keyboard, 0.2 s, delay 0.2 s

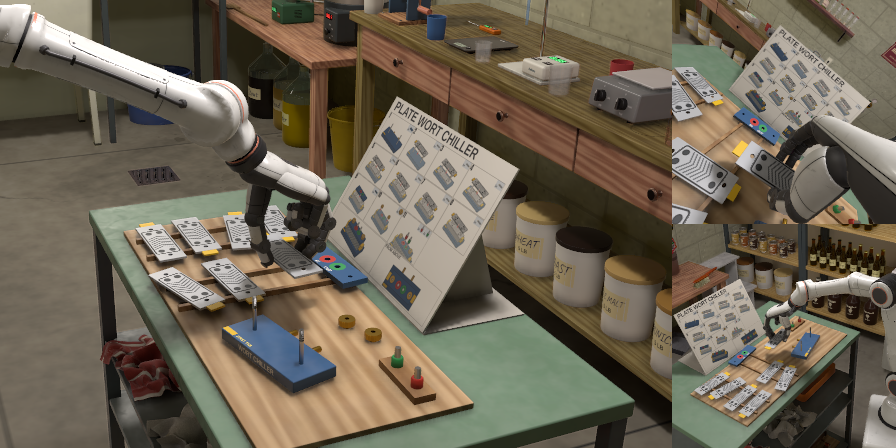R -63 681 1452, 0 100 0, 85 0 52, 45, tips 22 34 176, 33 100 178, 9 100 178, -14 61 79, -31 59 72. Base. Camera 806, 1 40 92, 100 -3 0

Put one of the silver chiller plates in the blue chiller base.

> d4 r6 s39 q2 x14
